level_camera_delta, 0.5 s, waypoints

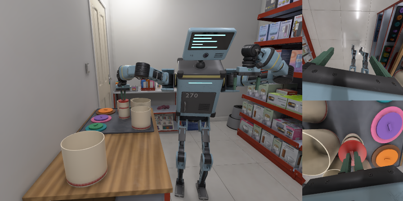R -239 343 1349, -1 100 0, -100 -1 -8, 11. L 547 183 941, 0 100 0, -99 0 14, 110. Base. Camera 516, 0 26 97, 100 1 0

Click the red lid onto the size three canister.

R500550500502500500489 L500500500 B500500500
